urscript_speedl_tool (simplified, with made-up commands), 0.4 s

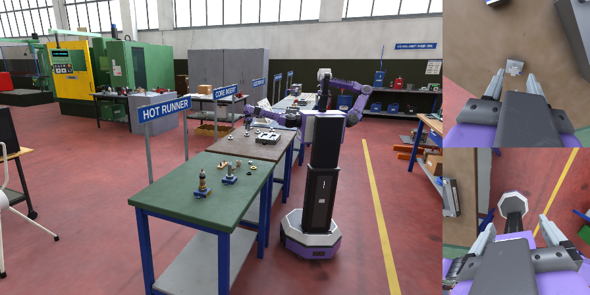R 913 394 2362, 0 100 0, 100 0 0, 94. L 266 683 2584, 0 100 -1, 29 -1 -96, 50. Base. Camera 763, 0 32 95, 100 0 0

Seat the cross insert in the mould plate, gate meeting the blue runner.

right: speedl(in_tool([0.000, 0.000, 0.000, 0.00, 0.00, 0.00]), a=5)
right: rq_move(0)
left: speedl(in_tool([-0.003, 0.001, 0.007, -0.02, 0.01, 0.01]), a=5)
left: rq_move(119)
set_base([0.000, 0.000, 0.000])
